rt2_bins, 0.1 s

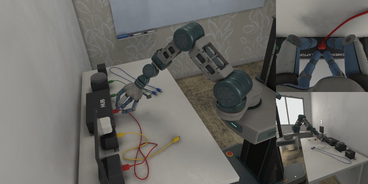R 609 -269 61, 72 -8 -69, 57 64 51, 29, tips 0 -30 157, 31 0 158, 0 18 158, -18 0 158. Base. Camera 705 646 778, -18 -80 -57, -94 31 -13

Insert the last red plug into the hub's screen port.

0 125 128 124 128 128 128 208 128 128 128 128 128 128 128 128 128 128 128 128 128 128 128
